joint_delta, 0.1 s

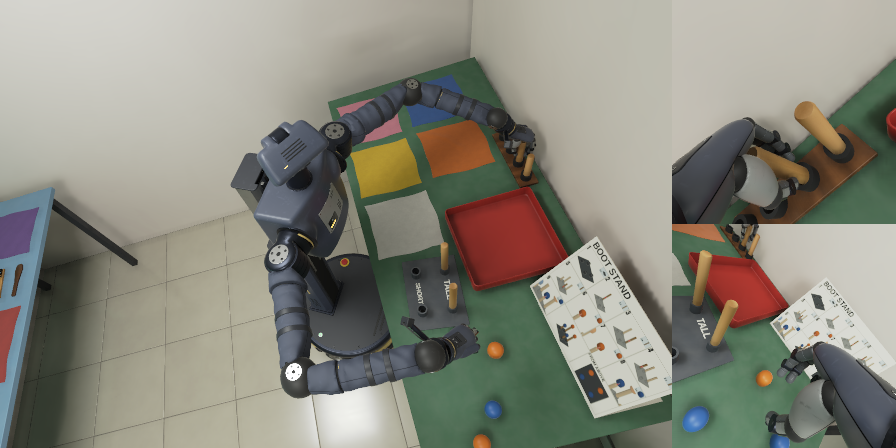R joints 101 64 -97 92 113 -61 -31, 562 -296 253, 0 0 -100, 58 81 0, 45, tips 15 17 124, 24 77 125, 6 77 125, -10 40 66, -21 39 60. L joints 81 60 -99 64 -110 41 -141, 648 524 79, 0 0 -100, -93 -36 0, 17, tips 15 -30 124, 24 -61 125, 6 -62 125, -9 -40 60, -21 -40 54. Torso joints 699. Base. Camera 599 -632 1489, -33 43 -84, 93 31 -21

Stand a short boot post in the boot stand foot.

R500501500501500500500499i500500500m500500500r500499500l500500499 L511505503508501513497485t501488497i498507498m500506498r500500498l500500499 B500500500
